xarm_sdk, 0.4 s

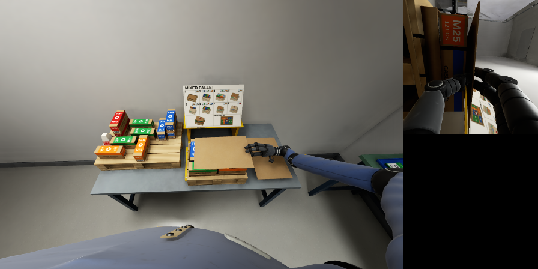R 713 -182 195, -22 97 6, 1 -6 100, 0, tips 0 -8 175, 15 11 178, -15 11 177. Base. Camera 133 7 994, 63 13 -77, 20 -98 -1
arm.set_servo_cartesian([713.4, -182.5, 195.3, 86.4, 0.2, -167.4])
arm.set_gripper_position(0)
arm.move_thumb(0.0, -8.2, 174.9)
arm.move_index(15.2, 11.1, 177.8)
arm.move_middle(-15.2, 11.1, 177.2)
base.move(0.0, 0.0, 0.0)

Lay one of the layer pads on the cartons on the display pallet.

arm.set_servo_cartesian([713.3, -183.6, 186.4, 89.8, 0.1, -167.4])
arm.move_thumb(0.0, 5.6, 169.1)
arm.move_index(15.2, -9.5, 167.0)
arm.move_middle(-15.2, -8.1, 166.9)
